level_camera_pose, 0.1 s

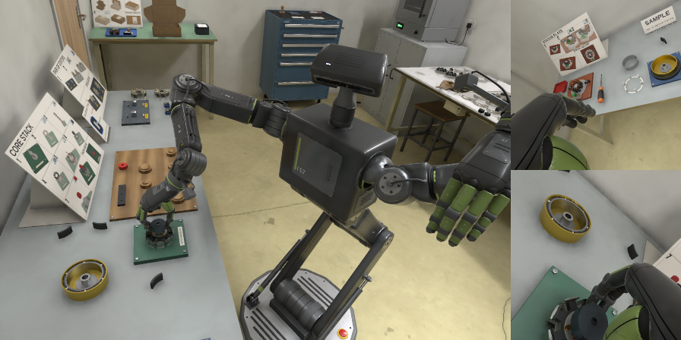R -231 709 736, 0 100 1, -96 0 -27, 35, tips 15 21 125, 24 71 125, 6 71 125, -10 43 56, -22 41 51. L 337 336 409, 0 100 0, 76 0 65, 96, tips 15 12 123, 21 -106 124, 4 -106 125, -13 -107 122, -28 -104 102. Base. Camera 774, 4 56 83, 100 -7 0
R442677434500600501404500473035t500500500i500500500m500500500r500500500l500500500 L584584352500600500576500565096t500500500i500500500m500500500r500500500l500500500 B500500500

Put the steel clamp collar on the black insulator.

R442678434500600501404500473020t502521496i499490498m500491497l501499501
